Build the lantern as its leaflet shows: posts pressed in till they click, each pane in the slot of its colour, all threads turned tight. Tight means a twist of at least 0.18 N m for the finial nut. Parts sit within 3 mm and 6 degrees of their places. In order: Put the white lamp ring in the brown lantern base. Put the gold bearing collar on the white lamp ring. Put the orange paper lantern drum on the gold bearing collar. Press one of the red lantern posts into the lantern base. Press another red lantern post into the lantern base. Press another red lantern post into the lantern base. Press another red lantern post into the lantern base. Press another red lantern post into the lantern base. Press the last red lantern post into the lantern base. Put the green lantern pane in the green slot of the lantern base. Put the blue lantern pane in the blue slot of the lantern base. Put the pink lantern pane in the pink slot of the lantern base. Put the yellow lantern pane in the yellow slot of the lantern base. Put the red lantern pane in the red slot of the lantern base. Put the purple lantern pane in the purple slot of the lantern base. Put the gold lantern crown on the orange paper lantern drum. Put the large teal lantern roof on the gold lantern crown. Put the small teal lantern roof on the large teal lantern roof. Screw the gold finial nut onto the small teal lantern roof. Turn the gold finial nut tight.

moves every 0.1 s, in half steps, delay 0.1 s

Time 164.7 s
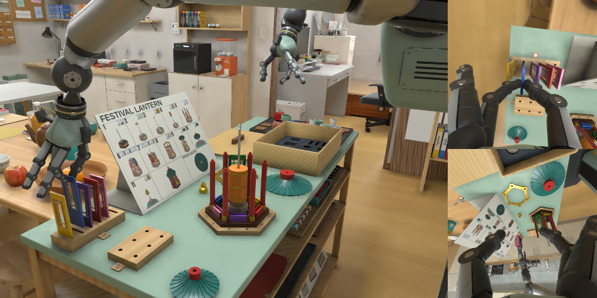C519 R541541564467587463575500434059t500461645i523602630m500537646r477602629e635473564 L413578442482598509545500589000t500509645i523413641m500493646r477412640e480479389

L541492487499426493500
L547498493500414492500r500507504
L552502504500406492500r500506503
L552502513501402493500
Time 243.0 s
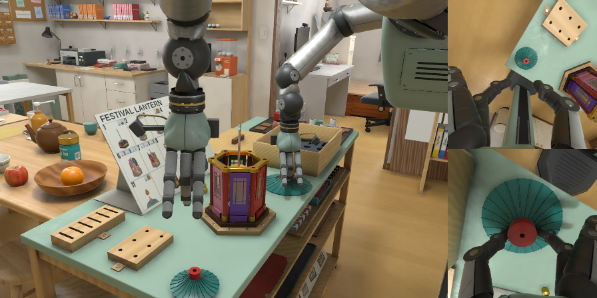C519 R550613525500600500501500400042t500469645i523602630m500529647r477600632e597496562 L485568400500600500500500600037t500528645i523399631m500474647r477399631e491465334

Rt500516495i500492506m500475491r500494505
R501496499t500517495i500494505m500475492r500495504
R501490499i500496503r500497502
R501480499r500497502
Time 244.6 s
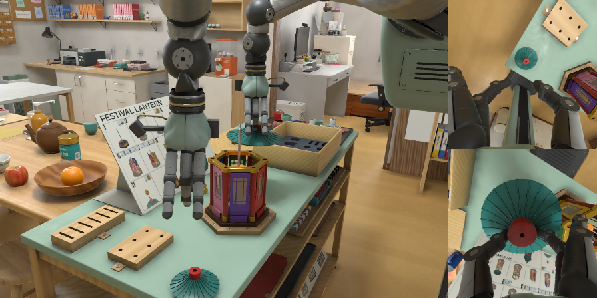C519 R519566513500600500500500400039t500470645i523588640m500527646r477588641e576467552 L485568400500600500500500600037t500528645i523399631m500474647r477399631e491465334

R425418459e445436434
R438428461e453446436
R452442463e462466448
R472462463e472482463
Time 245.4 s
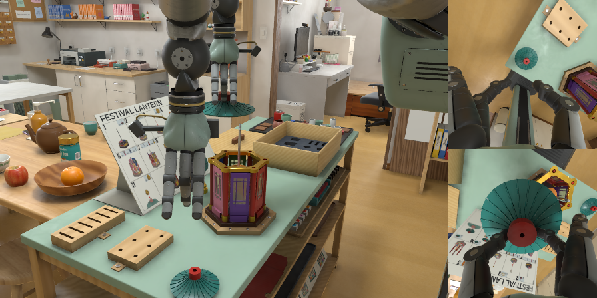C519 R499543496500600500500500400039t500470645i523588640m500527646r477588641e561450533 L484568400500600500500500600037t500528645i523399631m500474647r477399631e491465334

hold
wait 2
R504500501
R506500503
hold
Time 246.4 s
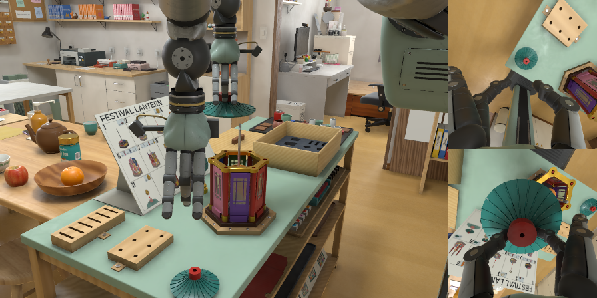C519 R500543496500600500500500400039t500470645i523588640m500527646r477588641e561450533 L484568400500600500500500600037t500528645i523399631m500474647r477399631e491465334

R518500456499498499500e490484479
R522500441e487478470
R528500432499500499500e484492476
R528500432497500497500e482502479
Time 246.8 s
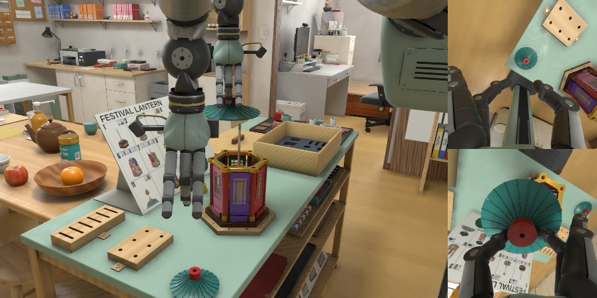C519 R502544489501600499501499400039t500470645i523588640m500527646r477588641e560447530 L484568400500600500500500600037t500528645i523399631m500474647r477399631e491465334

R525502438
R520502449
R514506469499500499500
R508510486
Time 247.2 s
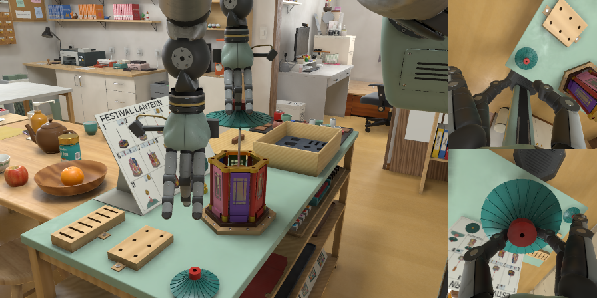C519 R508545474502600498501498400039t500470645i523588640m500527646r477588641e556448525 L484568400500600500500500600037t500528645i523399631m500474647r477399631e491465334

R506514494
R506514500
R504508501
hold
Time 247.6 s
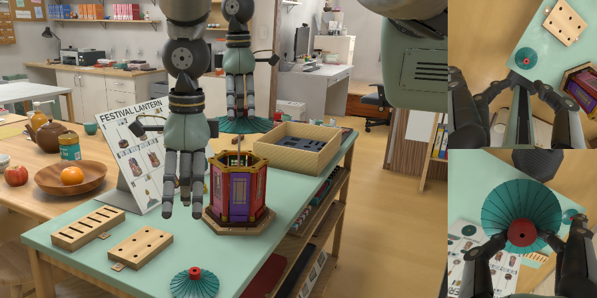C519 R509548471503600498501498400039t500470645i523588640m500527646r477588641e555450525 L484568400500600500500500600037t500528645i523399631m500474647r477399631e491465334

hold
R503502500
R506512500
R506532500
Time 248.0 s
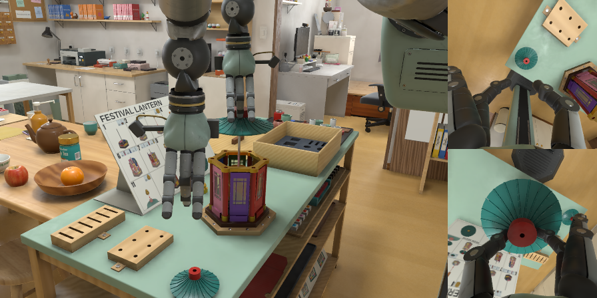C519 R509549471503600498501498400039t500470645i523588640m500527646r477588641e555450525 L485568400500600500500500600037t500528645i523399631m500474647r477399631e491465334

R504552501
R504568501
R504572501e480542497
R504560501e483534494
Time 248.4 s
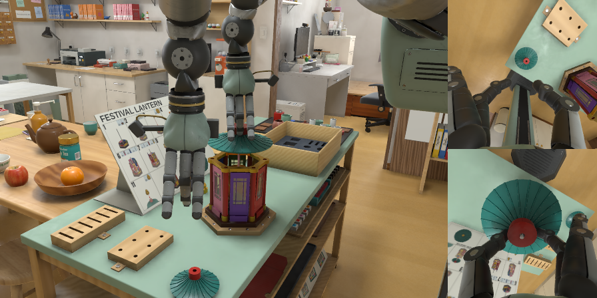C519 R509561471503600498501498400039t500470645i523588640m500527646r477588641e552457525 L484568400500600500500500600037t500528645i523399631m500474647r477399631e491465334

R504546499e487528496
R504526499
R504510501
R504502501
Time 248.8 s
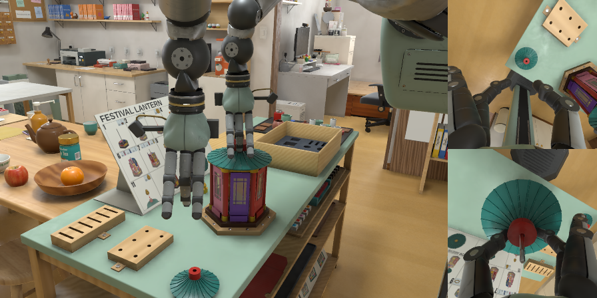C519 R509570471503600498501498400039t500470645i523588640m500527646r477588641e549463524 L484568400500600500500500600037t500528645i523399631m500474647r477399631e491465334

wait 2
Rt500508498i500501500m500487497
Rt500501500m500499500
Rt500499500m500501500
hold
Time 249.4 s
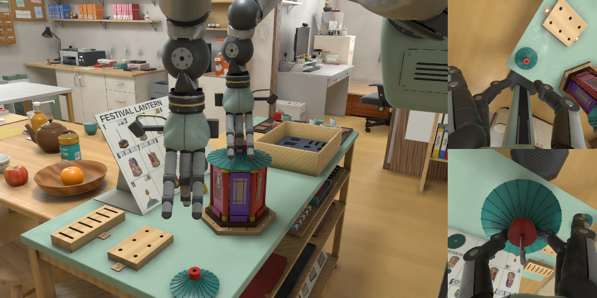C519 R509570471503600498501498400040t500470645i523588641m500528647r477588641e549463524 L484568400500600500500500600037t500528645i523399631m500474647r477399631e491465334

Rt500499500m500501500
Rt500499500
Rt500495500m500505500r500501499
Rt500491500i500507495m500508500r500508495
Rt500493500i500510493m500507500r500511492
Rt500497500i500511492m500504500r500510492
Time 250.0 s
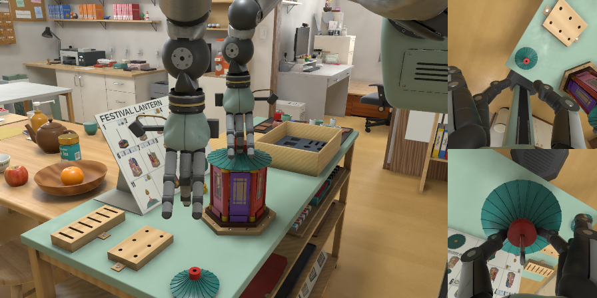C519 R509570471503600498501498400050t500465645i523590639m500533647r477589640e549463524 L484568400500600500500500600037t500528645i523399631m500474647r477399631e491465334

Ri500508494r500508493
R501496501i500505496r500505495 L504502501
R501490501r500504496 L504510501
R501480501i500502498r500503498 L507526504500498500500e490522507
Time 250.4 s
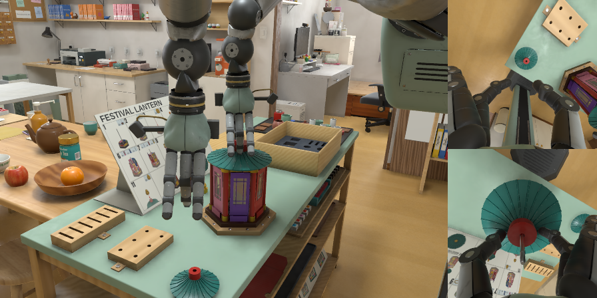C519 R509570471503600498501498400057t500462645i523601631m500536647r477600631e549463524 L485569400500600500500500600037t500528645i523399631m500474647r477399631e491465334

R503472503500502500500 L509544508e484540513
R497464511500504500500 L511568511e480558517
R490460524500506500500i500503498 L513590513e479566524
R479470550500514500500 L514600514e480574531
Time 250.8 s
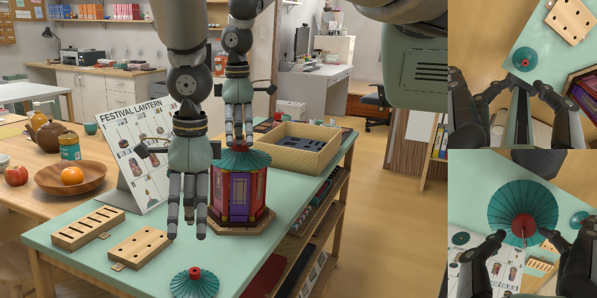C519 R508564473503600498499498400057t500462645i523600631m500536647r477603629e551460525 L486581402500600500499500600037t500528645i523399631m500473647r477399631e488473337

R473484572500520500500i500502498 L514596514e485572527
R478494596501520501500 L513576510
R490500612503516503500 L510554507
R512506622504506504500e545498551 L506530503
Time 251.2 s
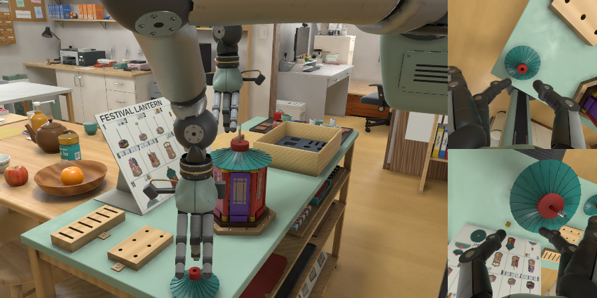C519 R502561490502600498486498401057t500462645i523603629m500536647r477603629e556458531 L488601404500600499499501600037t500528645i523399631m500473647r477399631e484488343

R533512623503498503500e555498555 L504514501
R544514623501492501500e562502556
R547516623501488501500e567520558
R547516623501488501500e567528555
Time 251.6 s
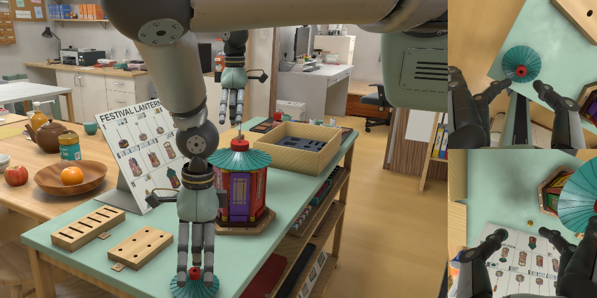C519 R508563518500600499488499401057t500462645i523603629m500536647r477603629e568458543 L488604405500600500499500600037t500528645i523399631m500473647r477399631e484490344

R547518623501488501500e564526547
R540516613501488501500e555530538
R536514597500490500500e542528528
R530510575501494499500
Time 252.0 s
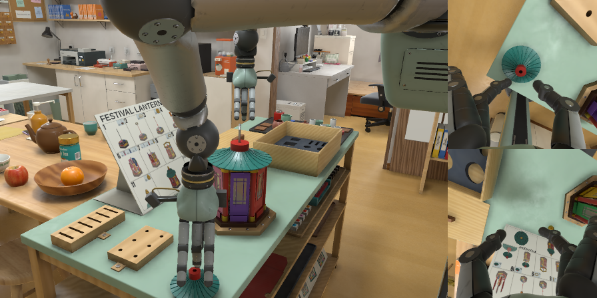C519 R516567544500600500497500400057t500462645i523603629m500536647r477603629e583464555 L488604405500600500499500600037t500528645i523399631m500473647r477399631e484490344

R521504555501496499500
R513502530500496500500
R507500513
hold
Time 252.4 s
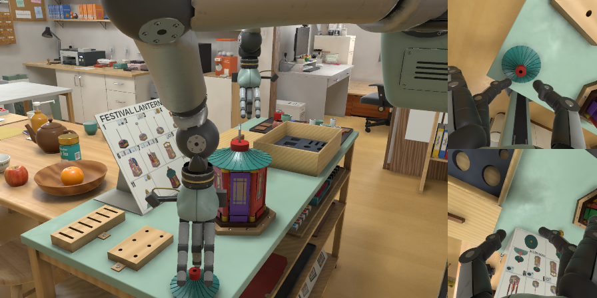C519 R520569554500600499501499400057t500462645i523603629m500536647r477603629e588466558 L488604405500600500499500600037t500528645i523399631m500473647r477399631e484490344

hold
R501498499
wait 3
R501498496
hold
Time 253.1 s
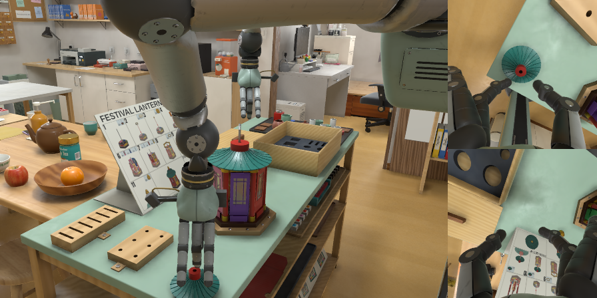C519 R520569555500600500501500400057t500462645i523603629m500536647r477603629e588466558 L488604405500600500499500600037t500528645i523399631m500473647r477399631e484490344

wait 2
Rt500498501i500498502m500502501
Rt500489503i500492507m500511502
Rt500476503i500482513m500520502
Rt500471501i500475515m500531500
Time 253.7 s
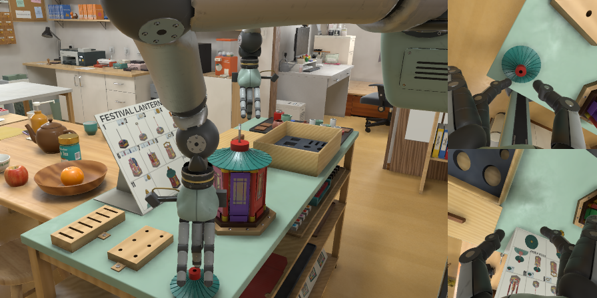C519 R520569555500600500501500400068t500457647i523599632m500542648r477603629e588466558 L488604405500600500499500600037t500528645i523399631m500473647r477399631e484490344

Rt500474499i500479512m500528498
Rt500482497i500487506
Rt500489497
Rt500494498i500497501
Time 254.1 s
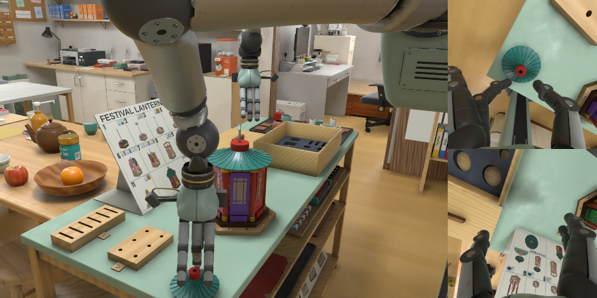C519 R520569555500600500501500400126t500429647i523576646m500572647r477603629e588466558 L488604405500600500499500600037t500528645i523399631m500473647r477399631e484490344

hold
Rt500502499i500496500m500497499 L500506497
Rt500507500i500493500m500494500 L497518494
Rt500510500i500490500m500491500 L494530494
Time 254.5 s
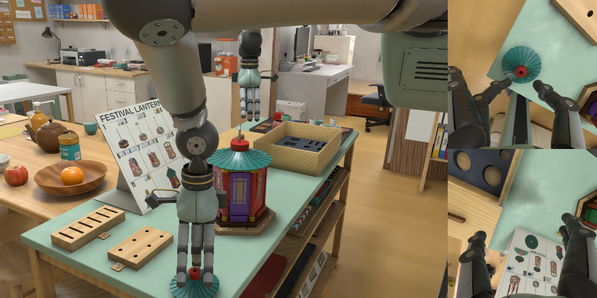C519 R520569555500600500501500400126t500427645i523572647m500571647r477603629e588466558 L488605405500600500499500600037t500528645i523399631m500473647r477399631e484490344

Rt500511500i500490500m500490500 L494540494
Rt500509500i500489500m500489500 L499540496
R501498499t500507500i500489500m500490500 L500530497
Rt500506500i500489500m500490500 L501516499t500496500i500498498m500505500r500498498
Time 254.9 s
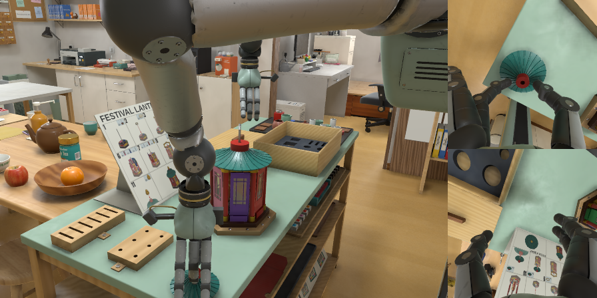C519 R520569555500600500501500400105t500437646i523561647m500560647r477603629e588466558 L487612404500600500499500600037t500528645i523399631m500473647r477399631e484494346

Rt500506500i500489500m500489500 Lt500495500m500506500
Rt500506499i500489500m500489500 L501500499t500495500m500506500
Rt500507499i500489500m500489500 Lt500495500m500506500
Rt500508499i500489500m500489500 Lt500495500m500506500
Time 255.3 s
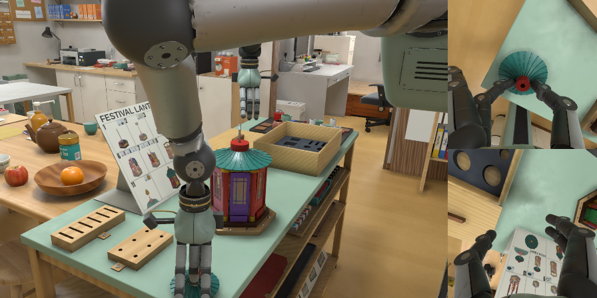C519 R520569555500600500501500400084t500445646i523546647m500546647r477603629e588466558 L487615404500600500499500600027t500523645i523400632m500479647r477400632e484496346

Rt500509500i500488500m500489500 Lt500495500m500506500
Rt500510500i500488500m500488500 Lt500495500m500503499
Rt500510500i500494500m500489500 Lt500497499m500506498
Rt500510500i500495500m500495500 Lt500495498i500499499m500511496r500500499
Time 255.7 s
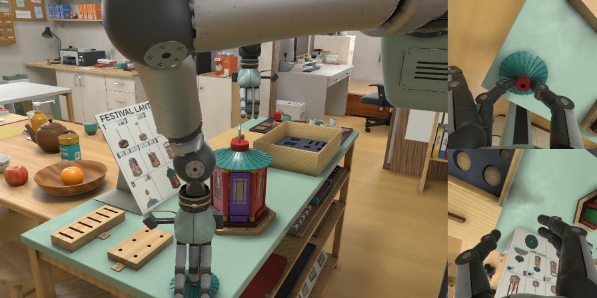C519 R520569555500600500501500400062t500454645i523533647m500533647r477603629e588466558 L487615404500600500499500600021t500520645i523400632m500482647r477400632e484496346

Rt500509500i500496500m500496500 Lt500494498i500501501m500512496r500502501
Rt500510500 L503498500t500492497i500503502m500513495r500503502
Rt500501499i500498499m500498499 L501494501t500491497i500504503m500514495r500502502
Rt500504499i500496499m500496499r500499501 L500486500t500490497i500504503m500514495r500501500
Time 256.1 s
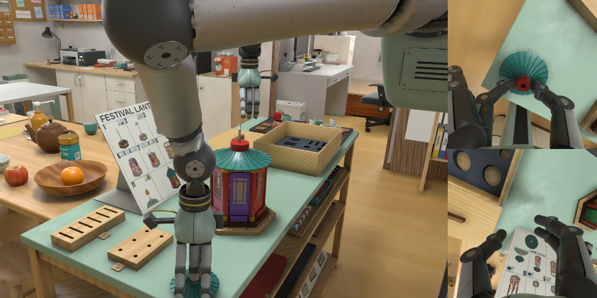C519 R520569555500600500501500400047t500464645i523529647m500529647r477603629e588466558 L487615404500600500499500600018t500520645i523403634m500484647r477406636e484496346

Rt500502500i500499500m500500499r500499500 L501476499t500490496i500507505m500515494r500501500
Rt500505500m500501500 L507460504t500489496m500516494r500501501
Ri500501500r500501499 L513442516t500488496i500506504m500518493r500507504
Rt500501500i500499500m500499500 L523428534i500505503m500519492
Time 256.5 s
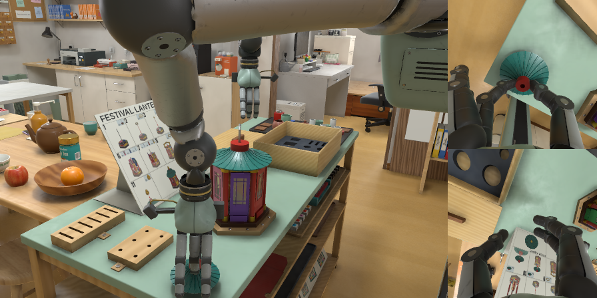C519 R520569554500600500501500400043t500467645i523527647m500528646r477599632e588466558 L487608405500600500499500600017t500519645i523409639m500484647r477407637e484493345

Rt500506499i500496499m500495499r500502498 L535420552t500488495i500505503m500520491r500503502
Rt500502500i500501500m500500501r500503497 L544414566i500505503
Rt500504500i500499500m500498500r500502498e496502499 L550408575i500505503r500495497e483452574
Rt500500501i500503501m500503501r500504496 L551408576e486448582
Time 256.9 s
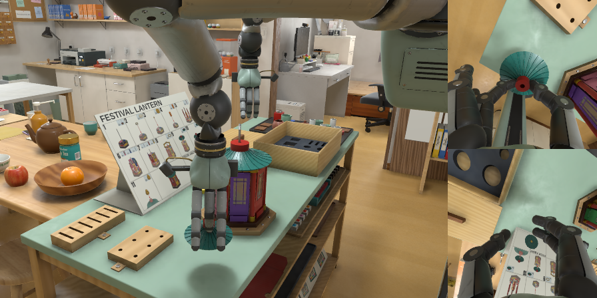C519 R520569555500600500501500400038t500470644i523526646m500526646r477599632e588466558 L495590417500600500499500600017t500518644i523415642m500484647r477414642e481486352

Ri500502500m500502500 L550408575e493434586
Rt500499500 L551404576e502416589
L553404575e516400592
L551406573e524408583
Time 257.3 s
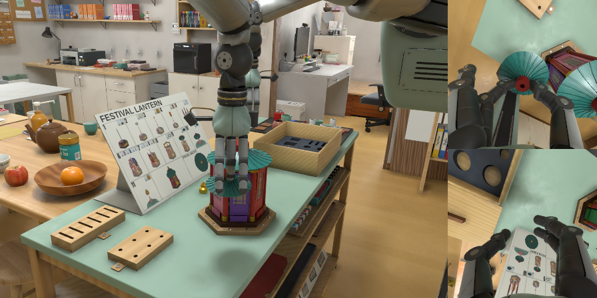C519 R520569555500600500501500400040t500470645i523528646m500528647r477599632e588466558 L506570434500600500499500600017t500518644i523417643m500484647r477411640e480471370

L548408571e527428569
L545416565501500499500e528442556
L537426559e537432551
L524446552e533446544
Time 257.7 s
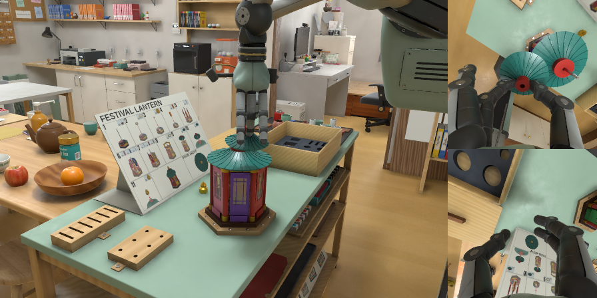C519 R520569555500600500501500400040t500470645i523528646m500528647r477599632e588466558 L516551449500600499499501600017t500518644i523418644m500484647r477411640e485453386

L510470544e520476534
L500488531
L496496516
L499498504
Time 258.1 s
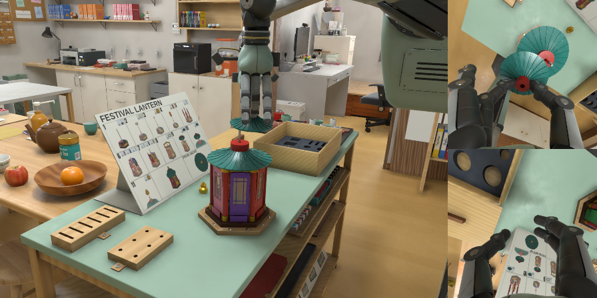C519 R520569555500600499501499400040t500470645i523528646m500528647r477599632e588466558 L517545458500600499499501600017t500518644i523418644m500484647r477411640e491446394

hold
hold
hold
L500500497
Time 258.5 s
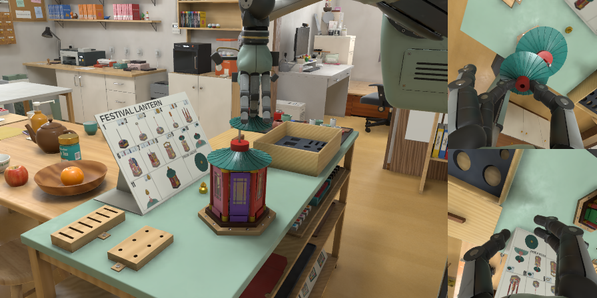C519 R520569555500600500501500400040t500470645i523528646m500528647r477599632e588466558 L517545459500600500499500600017t500518644i523418644m500484647r477411640e491446395

L497500503
L493500513497500500500
L489502528494500500500
L485502544493500499500
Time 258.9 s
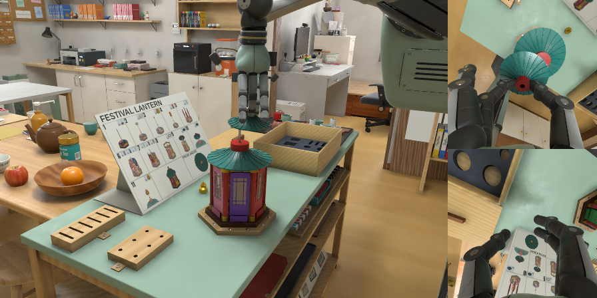C519 R520569555500600500501500400040t500470645i523528646m500528647r477599632e588466558 L516545461500600498499502600017t500518644i523418644m500484647r477411640e491446397

L482502550493500499500
L483504548493500501500
L489506534496500501500
L494510514
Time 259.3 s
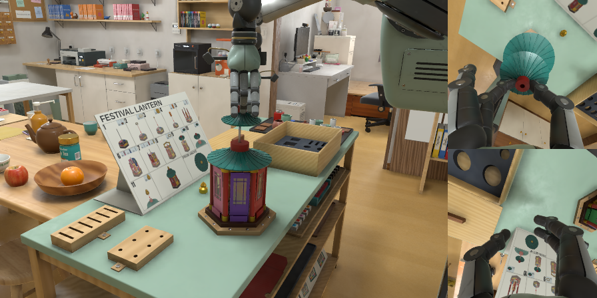C519 R520569555500600499501499400040t500470645i523528646m500528647r477599632e588466558 L512546472501600492499508600017t500518644i523418644m500484647r477411640e495447408

L497514500500500500500
L499514496
L501510496
hold
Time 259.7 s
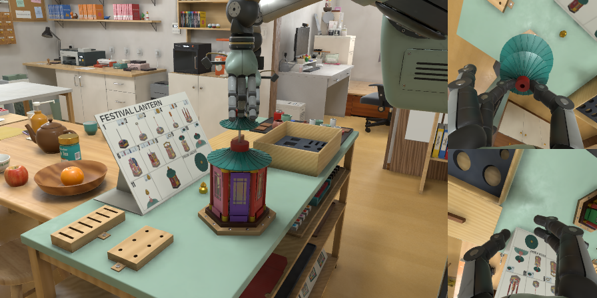C519 R520569555500600500501500400040t500470645i523528646m500528647r477599632e588466558 L511549473501600492499508600017t500518644i523418644m500484647r477411640e495449411

hold
L501498499
hold
L501500496
L501504493
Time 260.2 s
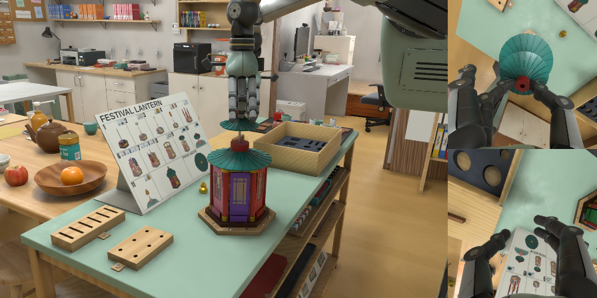C519 R520569555500600499501499400040t500470645i523528646m500528647r477599632e588466558 L511550473501600492499508600017t500518644i523418644m500484647r477411640e495450411

L501514493
L503530494
L501540496
L500540497
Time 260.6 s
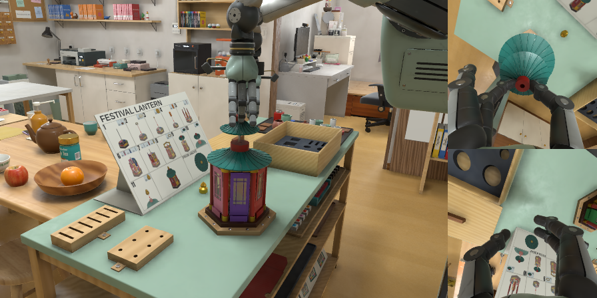C519 R520569555500600500501500400040t500470645i523528646m500528647r477599632e588466558 L511553473501600492499508600017t500519644i523418644m500484647r477411640e494452412

L501530496
L501518496
hold
L501502496
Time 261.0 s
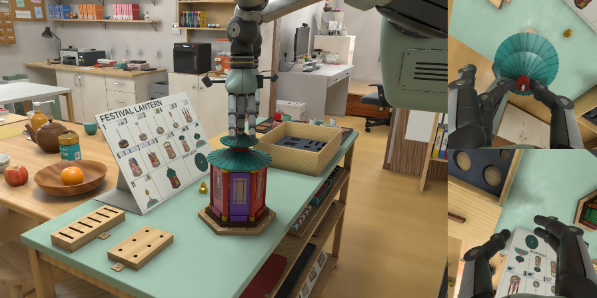C519 R520569555500600499501499400040t500470645i523528646m500528647r477599632e588466558 L511560473501600492499508600017t500519644i523418644m500484647r477411640e493456413

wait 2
Lt500494498m500510496
Lt500499500m500501500
Lt500501500m500499500
hold
Lt500501500m500499500
Lt500501500
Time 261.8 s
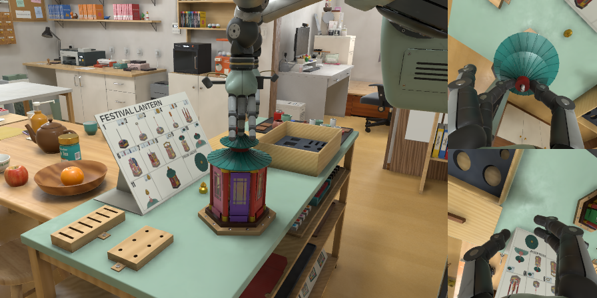C519 R520569555500600499501499400040t500470645i523528646m500528647r477599632e588466558 L511561473501600492499508600020t500520644i523418644m500482647r477411640e493456413

Lt500505500i500499499m500495500r500499499
Lt500508500i500490493m500493499r500493495
Lt500509500i500485490r500494496
Lt500506500m500497500r500489491
Lt500501500i500490493
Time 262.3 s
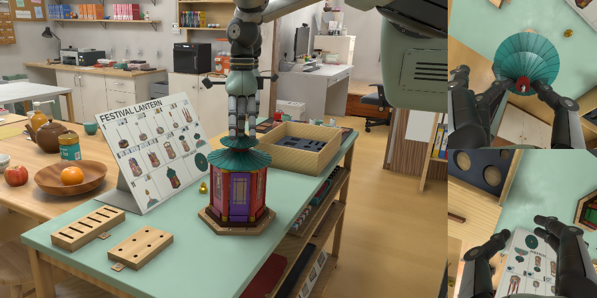C519 R520569555500600500501500400040t500470645i523528646m500528647r477599632e588466558 L511561472501600492499508600034t500527644i523407637m500476646r477407637e493457413

Lt500498500i500493494r500493494
L501498496r500495495
L500498494i500496497
Lr500498498
